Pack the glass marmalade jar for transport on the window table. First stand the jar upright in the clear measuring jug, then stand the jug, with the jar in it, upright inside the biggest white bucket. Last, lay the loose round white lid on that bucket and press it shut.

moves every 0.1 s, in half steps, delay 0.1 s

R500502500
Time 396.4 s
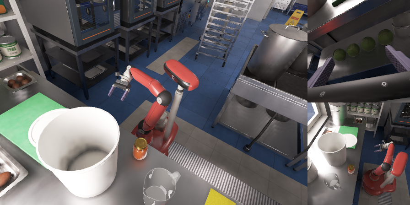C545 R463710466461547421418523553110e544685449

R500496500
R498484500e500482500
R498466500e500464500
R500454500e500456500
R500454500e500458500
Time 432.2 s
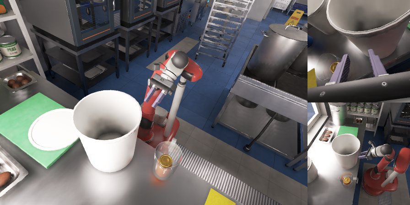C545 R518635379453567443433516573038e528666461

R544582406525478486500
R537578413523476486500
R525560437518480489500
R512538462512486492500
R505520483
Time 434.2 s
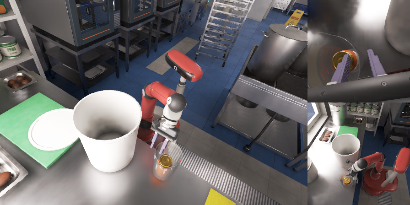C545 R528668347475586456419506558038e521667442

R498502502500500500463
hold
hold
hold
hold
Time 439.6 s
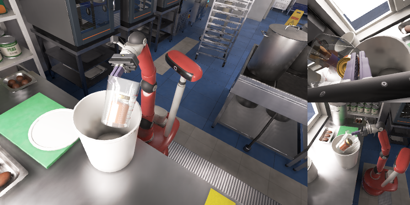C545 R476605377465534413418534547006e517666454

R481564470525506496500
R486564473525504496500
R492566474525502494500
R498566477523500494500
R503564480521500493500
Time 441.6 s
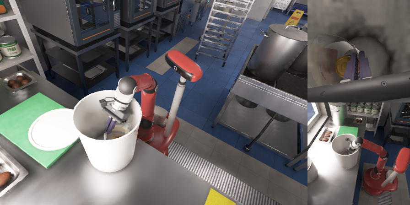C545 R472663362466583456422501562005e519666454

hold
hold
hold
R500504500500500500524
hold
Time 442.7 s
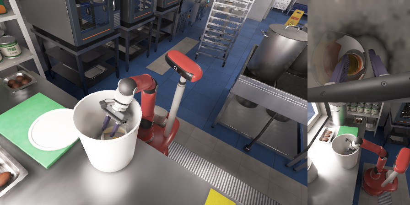C545 R472664363467584457422500562043e519666453

R503476496495500503500
R505462497495500503500
R505454497493500505500
R505448497491500507500
R506440499488500508500
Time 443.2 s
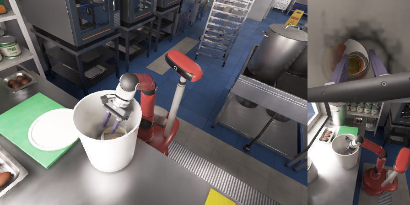C545 R473656361464582454422500562043e518666449

R506434499488500508500
R507428505484500510500
R508422512478500513500
R511414520473500514500
R512414524469502513500
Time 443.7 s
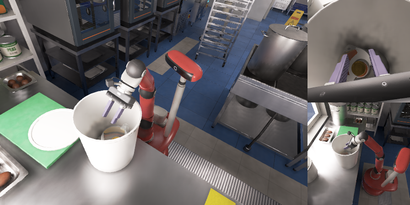C545 R475637362457571444422502562043e516667443

R514422539466506511500
R514432553464506508500
R510450548471506503500
R507472530482504501500
R502490511
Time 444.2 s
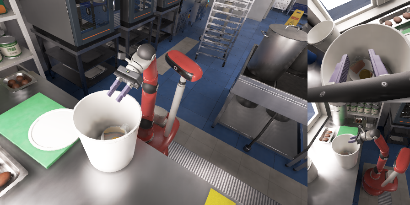C545 R479617373449548428424514563043e520666454

hold
hold
R500502502
hold
R497504504
R488506514496504497500
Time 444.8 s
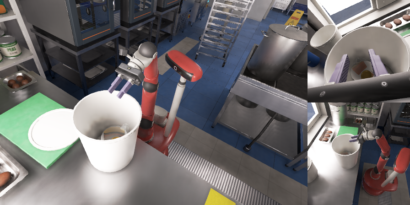C545 R480615374449546427424516563043e520666456

R474508532495508491496
R456512560490512484500
R438522581486516475496
R427530597483522469500
R423542595481524466497
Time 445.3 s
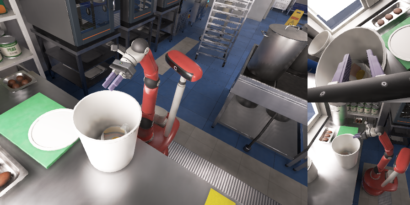C545 R469619388448547429435532569035e522666467

R424556591478524462500
R427566585476526460496
R431578576479526458500
R434588566479524458500
R436596558478524460500
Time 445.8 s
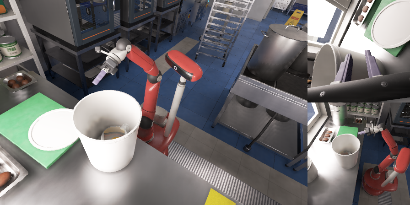C545 R449636411450551430470565570028e527670484

R439602553480524460500
R442608545482522463500
R445610538484518465500
R446612532485516469500
R447614526486516471500e498504512
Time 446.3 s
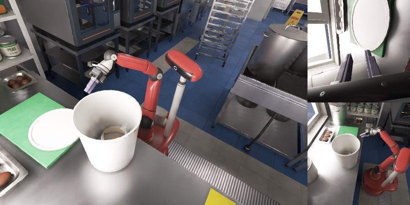C545 R433664424455555430509581558028e530674494

R450612518487512478500e492504509
R455604513488508484500e484504512
R466576507491504490500
R479548503497502495500
R490524500
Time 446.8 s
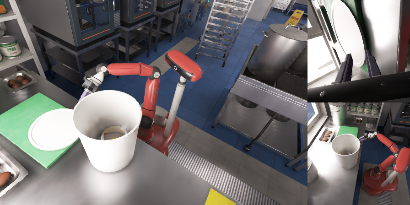C545 R421689428458554427526584547028e527675498

hold
R500502500500500500500
hold
R500504500
R499508496
R496516489500500500497
R489530480
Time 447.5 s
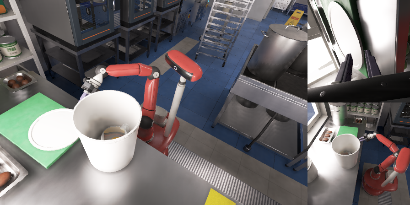C545 R420692427458554427527584547028e526675499

R486540473500498500500
R485536469
R485524469
R484512473
R487506478
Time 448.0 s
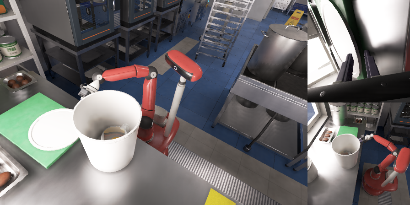C545 R416699420459554427527584548025e521674497

R491502482
R494502489
hold
hold
R500502500500500500476
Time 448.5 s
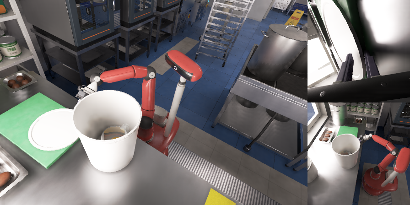C545 R414700417459554427526584548025e518673494

hold
hold
hold
hold
hold
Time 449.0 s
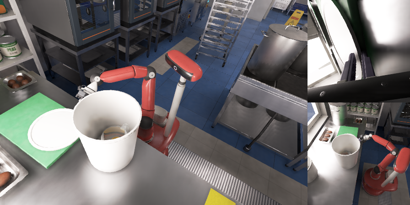C545 R414699417459554426526584547014e518673495

hold
R500494498498500500500
R500484498493500503500
R500472498487500508500
R500462498478500513500e502518537
R498458498469500515500
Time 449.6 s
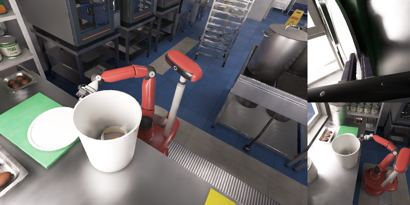C545 R414694416456545422522589539011e518675498

R498460498465500518500
R500456500464500520500e465564591
R502450502465500518500e450576591
R504446503466500509500e456564568
R510444502466500496500
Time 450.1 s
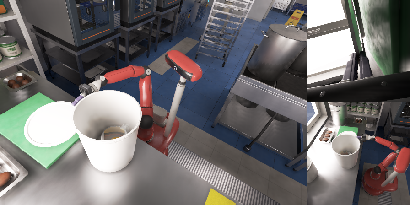C545 R414681417451510413506600508007e511689519

R516444501468502483500
R518446503470502473500
R522444502471500469500
R528442503471498469500
R536436502473498469500
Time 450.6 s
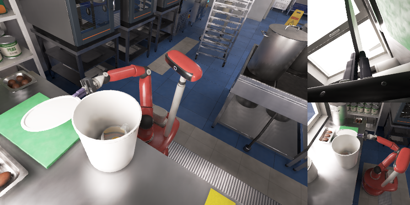C545 R419666417451495413526594479007e511692522

R542432501475498469500
R551432496478496476500
R560434494483496483500e557480475
R566436491489498492500e561480472
R573442488498498502500e561484474
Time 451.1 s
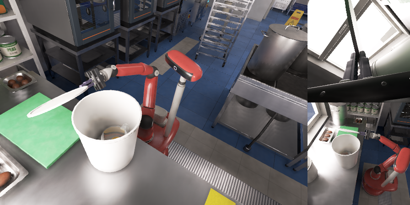C545 R433647417451489414547580463007e525686516

R578446484504498511500
R580450483508500515500
R583454479511500518500
R585456476514500523500
R586462472518500525500
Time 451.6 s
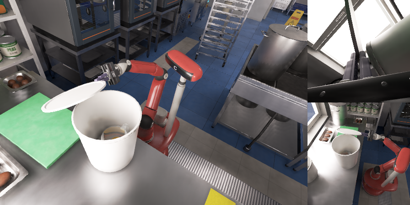C545 R455632412453489413538587469007e541683509

R588466470520500528500
R589470466522500528500e544498469
R591474462524498528500e540498468
R591482454525498531500e531496471
R585490453524496528500e524496476
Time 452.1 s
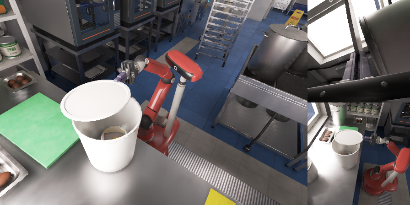C545 R480624403455496411513598489007e553683501

R561502463517496519500e517500485
R532516479510498512500e511504498
R510526489
R501528494
R496522497
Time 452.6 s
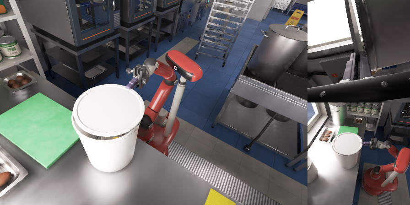C545 R491627395456501410500600501007e558683498

R496514499500500500518
hold
R498504500
hold
hold
hold
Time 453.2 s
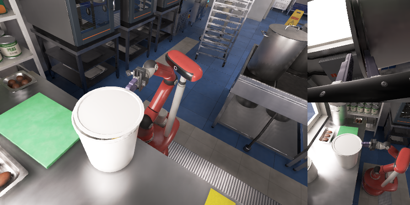C545 R491629395456500410500600501025e559684500

R501502508
R505502519
R508498524
R507494519
R502488511
R498482502
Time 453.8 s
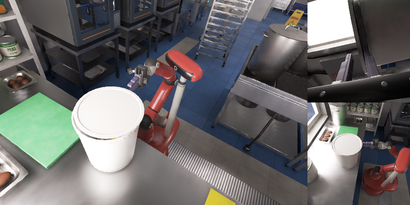C545 R493628400457500410500600501025e560686502

R493488491
R489498480
R489502478
R489504478
R490502484
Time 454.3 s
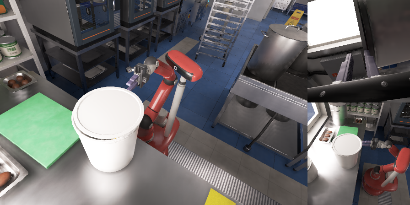C545 R491625397456501410500600501025e558684499

R492502488
R495502493
R495504495
hold
hold
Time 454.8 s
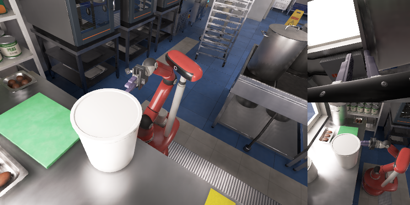C545 R490625394456500410500600501025e557682498

hold
R501500506
R504498511
R505500509
Re488500510
R498500502e477498516
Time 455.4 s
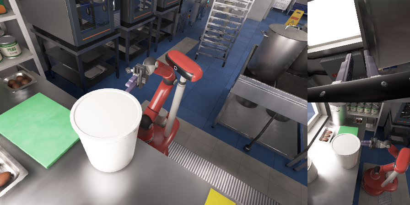C545 R491625396456501410500600501025e557683498

R501482508502500500500e479494505
R506460515507500505489
R503456507521500522500e463476480
R494468489538502539483e442466472
R484482473549500547500e436460459
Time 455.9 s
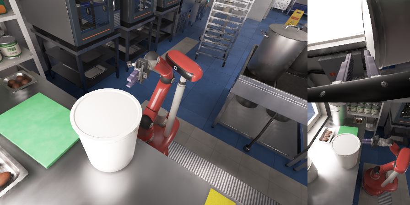C545 R492618398456504410493599508025e550680498

R480490464551498549476e444462444
R477496458551494549500e450464435
R476500451551492547500
R474504449553490547500
R474506449553488545500
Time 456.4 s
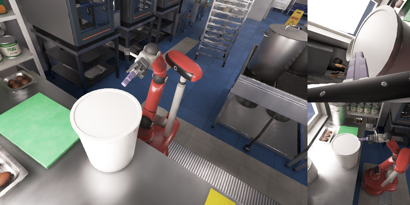C545 R487614388452526416452572550000e535670483

R474508451550486543500
R473508453546486538500
R480506464538488531500
R486506475525492518500
R493502491513494510500
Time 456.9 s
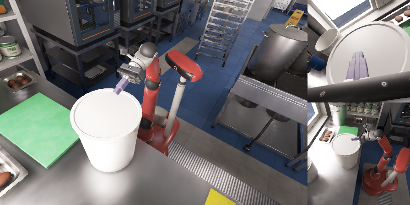C545 R480616375449543426426522564000e523666461

R496502497504498503500
R500502502
hold
hold
R499504496
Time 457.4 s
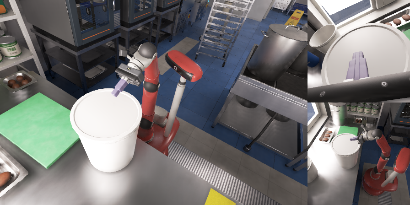C545 R480616374448546427424516564000e522666457

R496508489500500498500
R492518476503498496500
R490526464505498495500
R489530456505500493500
R489530458505500493500
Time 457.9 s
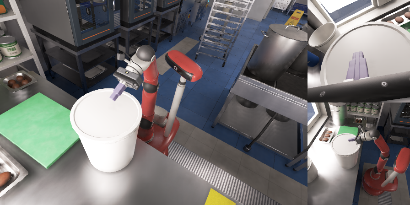C545 R478619369450548428424516563000e520666454

R489526468505498495500
R493518479503498496500
R495516491500500498500
R498522498
R500524502
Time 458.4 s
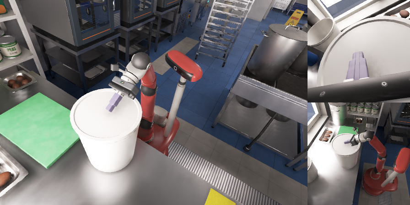C545 R476625361453553429425517563000e518666449

R500526502
R498536500
R497544495
R494550489
R492556487
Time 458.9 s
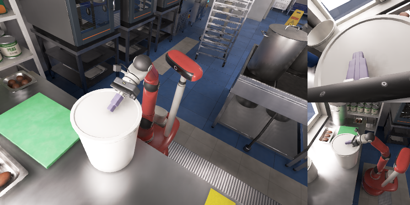C545 R477626363451548427424518563000e522666458

hold
hold
hold
hold
R491548482
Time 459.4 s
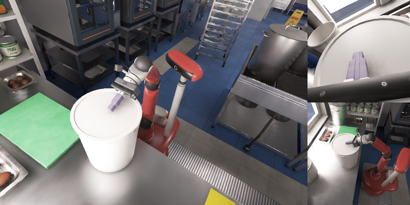C545 R477626363450545426424518562000e523666460

R491538482
R491514482
R495492491510500491500
R512470528494498499500
R530454574481494507500
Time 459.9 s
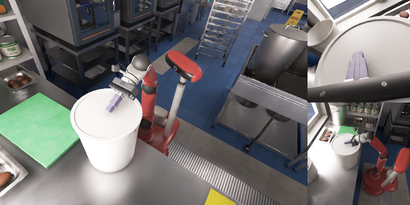C545 R476624361452550428424518563000e520666452

R542460602474494510500
R545476609472494512500
R546494611470494511500
R544512611468494509500
R538544591465494502500
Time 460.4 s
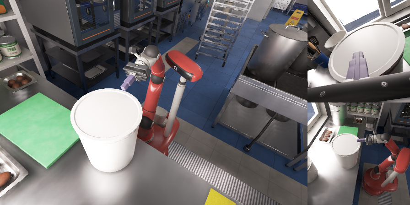C545 R488617389452524416419525553000e533670484

R527572567466494498500e554580629
R511580530474494496500
R496568497485496495500
R489544480492498497500
R489522480
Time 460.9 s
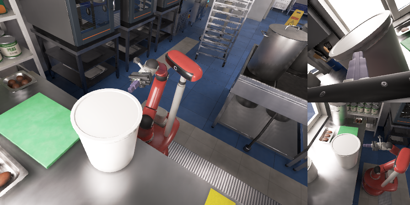C545 R493633399457503410417537541000e544687513

R487510478
R486506473
R488504476
R491504482
hold
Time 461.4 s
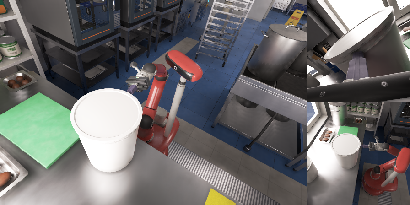C545 R490634393457503410417538541000e543685511

hold
hold
R498496500
R498490500
R498488498
R498490498
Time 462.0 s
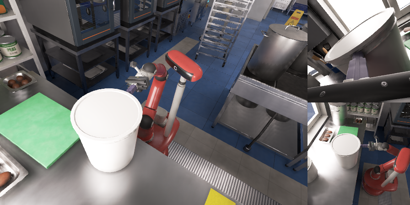C545 R490633393457503410417538541000e542684510

hold
hold
hold
R501504504
R501512506
